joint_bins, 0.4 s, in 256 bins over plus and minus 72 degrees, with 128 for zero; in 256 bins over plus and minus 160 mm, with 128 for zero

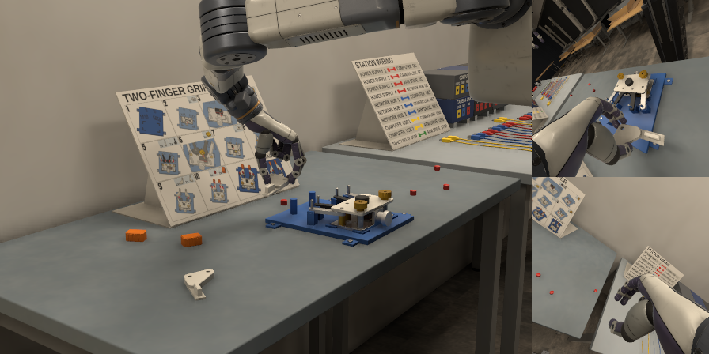R joints 64 124 -63 125 101 -49 5, 340 -500 1130, 0 0 -100, 100 0 0, 33, tips 15 23 124, 24 71 125, 7 70 125, -10 40 66, -21 39 60. L joints 79 34 -102 76 125 -70 -96, 517 129 897, 0 0 -100, 58 81 0, 33, tips 15 -22 125, 24 -70 126, 6 -70 125, -10 -42 58, -22 -40 53. Torso joints 758. Base. Camera -419 1133 1233, 68 -70 -24, -72 -69 -2

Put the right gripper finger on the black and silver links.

128 128 128 128 128 128 128 87 128 128 128 128 128 128 128 128 128 128 128 128 128 128 128 129 107 126 116 123 103 95 49 128 128 128 128 128 128 128 128 128 128 128 128 128 128 128 129 128 128 128
